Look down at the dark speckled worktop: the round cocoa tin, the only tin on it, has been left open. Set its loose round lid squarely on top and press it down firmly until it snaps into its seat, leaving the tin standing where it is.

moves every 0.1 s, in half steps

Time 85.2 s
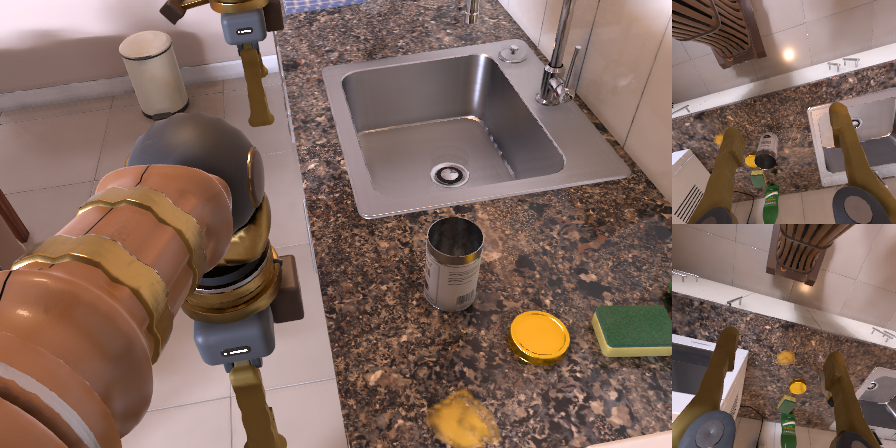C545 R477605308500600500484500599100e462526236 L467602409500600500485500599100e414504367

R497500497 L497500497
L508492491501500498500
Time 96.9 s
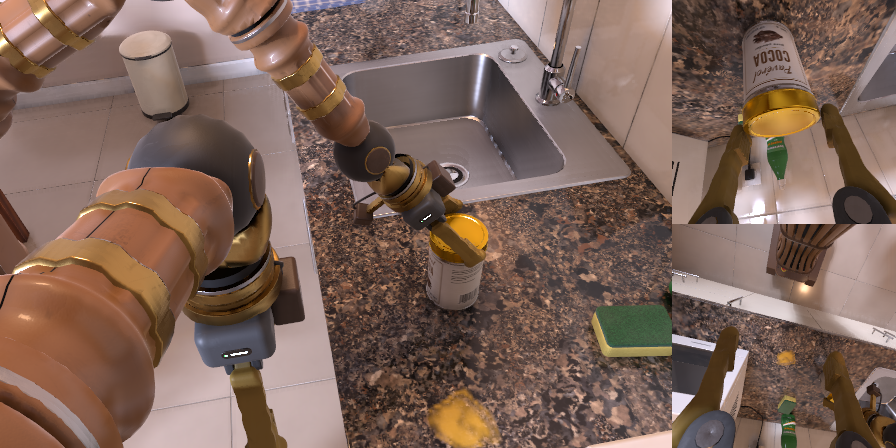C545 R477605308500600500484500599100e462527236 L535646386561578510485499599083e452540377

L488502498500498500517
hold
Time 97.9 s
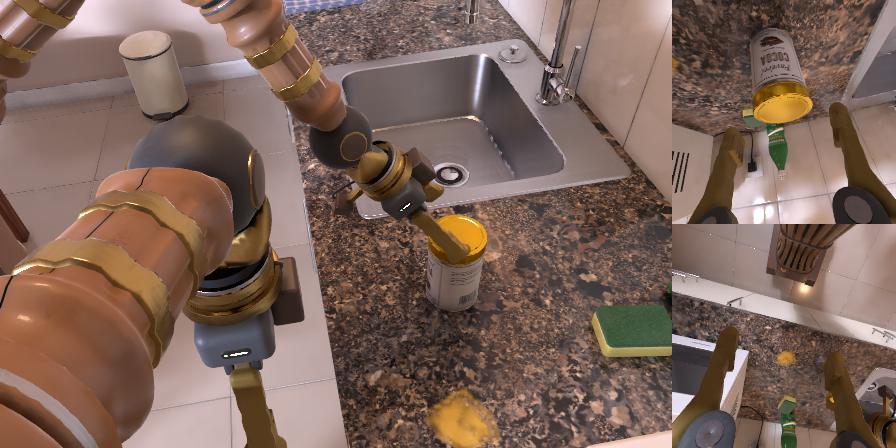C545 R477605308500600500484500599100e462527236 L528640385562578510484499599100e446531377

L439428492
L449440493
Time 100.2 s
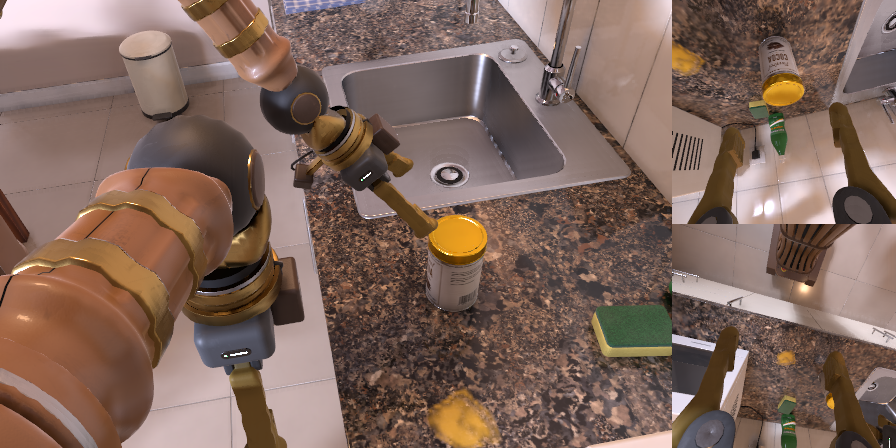C545 R477605308500600500484500599100e462527236 L517625383561578510484499599100e435518374

hold
hold
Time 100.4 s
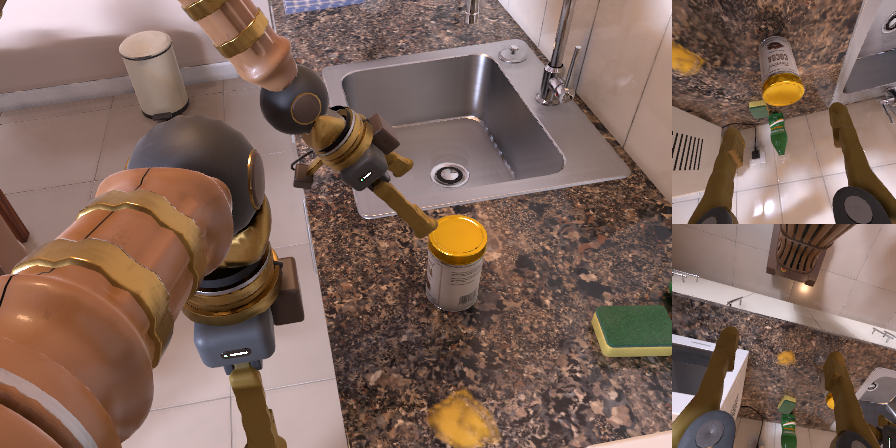C545 R477605308500600500484500599100e462527236 L517625383561578510484499599100e435518374

done
